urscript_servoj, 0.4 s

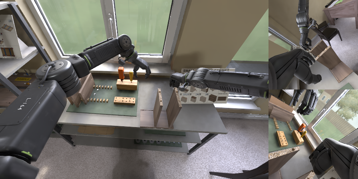R joints 98 46 -122 91 63 -19 39, 622 -184 1074, 17 10 -98, 85 49 20, 0, tips 18 37 67, 14 40 105, 5 37 63, -9 34 55, -19 32 50. L joints 85 12 -85 50 115 -69 -59, 614 -5 1138, 0 1 -100, 1 100 1, 40, tips 13 -13 104, 17 -66 106, 3 -66 105, -10 -66 103, -23 -68 92. Torso joints 880. Base. Head 4 47. Camera 132 -2 1550, 68 5 -73, 7 -100 -1
servoj([1.7028, 0.7982, -2.1232, 1.5954, 1.1024, -0.3259, 0.6867]) # right
rq_move(255) # right
set_thumb([0.018, 0.037, 0.067]) # right
set_index([0.014, 0.040, 0.105]) # right
set_middle([0.005, 0.037, 0.063]) # right
set_ring([-0.009, 0.034, 0.055]) # right
set_little([-0.019, 0.032, 0.050]) # right
servoj([1.4893, 0.2174, -1.4798, 0.8651, 2.0028, -1.2081, -1.0372]) # left
rq_move(128) # left
set_thumb([0.013, -0.013, 0.104]) # left
set_index([0.017, -0.066, 0.106]) # left
set_middle([0.003, -0.066, 0.105]) # left
set_ring([-0.010, -0.066, 0.103]) # left
set_little([-0.023, -0.068, 0.092]) # left
set_torso([0.880])
set_base([0.000, 0.000, 0.0000])
set_head([0.0693, 0.8197])

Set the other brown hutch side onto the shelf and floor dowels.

servoj([1.7026, 0.7996, -2.1219, 1.5978, 1.0988, -0.3280, 0.6891]) # right
set_thumb([0.018, 0.038, 0.068]) # right
set_index([0.014, 0.041, 0.104]) # right
set_middle([0.006, 0.036, 0.063]) # right
set_ring([-0.009, 0.033, 0.056]) # right
servoj([1.4893, 0.2195, -1.4799, 0.8692, 2.0026, -1.2071, -1.0347]) # left
set_thumb([0.013, -0.013, 0.105]) # left
set_index([0.018, -0.066, 0.106]) # left
set_ring([-0.010, -0.066, 0.102]) # left
set_base([0.034, 0.073, 0.0019])
